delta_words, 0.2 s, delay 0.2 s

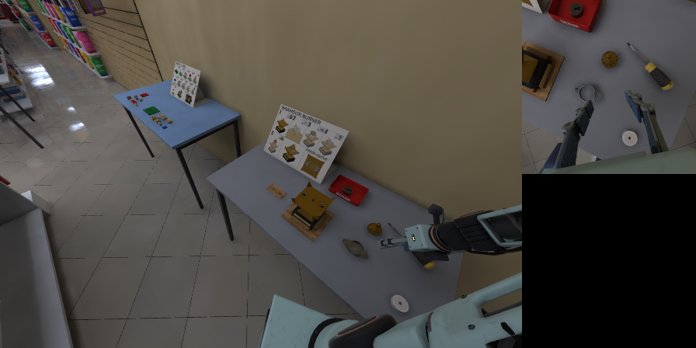R 456 611 256, 2 96 29, 99 1 -11, 72. Base. Camera 750, 0 72 70, 100 0 0

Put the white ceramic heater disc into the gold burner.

R right 3 down 7 near 110 tipnear 3 cw 2
